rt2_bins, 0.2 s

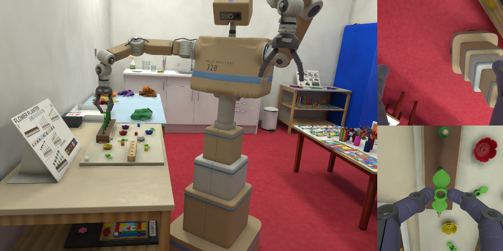R 381 -592 173, 0 0 -100, -64 77 0, 14, tips 0 -15 146, 0 16 147. L 416 379 475, 0 0 -100, 0 -100 0, 126, tips 0 75 146, 0 -74 147. Base. Camera 1490 641 562, -83 -49 -27, -53 85 5

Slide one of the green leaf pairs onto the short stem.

0 128 128 118 128 128 128 255 128 128 128 128 128 128 128 128 128 128 128 128 0 128 128 128 128 128 128 128 128 128
